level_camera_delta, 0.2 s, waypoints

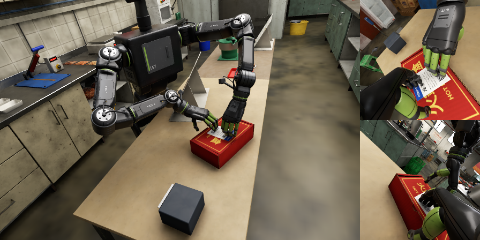R 42 597 791, 22 97 -5, 95 -23 -20, 73, tips 15 3 124, 21 90 125, 4 91 125, -13 91 122, -27 92 108. L 150 575 745, 10 97 20, 68 -22 71, 58, tips 15 -10 124, 21 -83 125, 4 -83 126, -12 -83 121, -27 -85 110. Base. Camera 1455, -8 56 82, 99 14 0

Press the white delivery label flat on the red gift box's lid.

R500503501501500501499t500500500i500500500m501501501r500500500l499501500 L501504502501500500501t500500500i500500500m499498500r500500500l500500500 B500500500
